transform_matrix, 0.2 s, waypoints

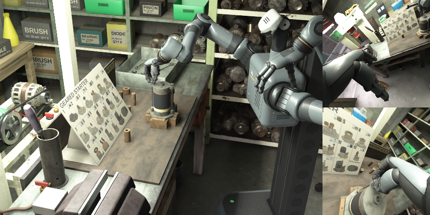R 583 -109 1027, 3 -4 -100, 59 -81 5, 6, tips 16 36 123, 24 57 124, 6 59 124, -14 42 57. L 208 422 1249, 0 1 -100, -100 0 0, 96, tips 17 13 122, 29 -106 123, 6 -107 125, -18 -107 121. Base. Camera 675 1584 1848, -7 -87 -49, -100 8 -1
right matrix: 0.806 0.591 0.029 0.583 0.592 -0.805 -0.038 -0.109 0.001 0.048 -0.999 1.027; gripper: 0.006; thumb: 0.016 0.036 0.123; index: 0.024 0.057 0.124; middle: 0.006 0.059 0.124; ring: -0.014 0.042 0.057
left matrix: 0.000 -1.000 -0.004 0.208 -1.000 0.000 0.007 0.422 -0.007 0.004 -1.000 1.249; gripper: 0.096; thumb: 0.017 0.013 0.122; index: 0.029 -0.106 0.123; middle: 0.006 -0.107 0.125; ring: -0.018 -0.107 0.121
base: 0.000 0.000 0.000

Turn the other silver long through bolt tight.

right matrix: 0.805 0.592 0.025 0.582 0.593 -0.804 -0.038 -0.109 -0.002 0.045 -0.999 1.027; gripper: 0.000; thumb: 0.017 0.041 0.121; index: 0.024 0.055 0.124; middle: 0.006 0.056 0.123; ring: -0.013 0.043 0.056
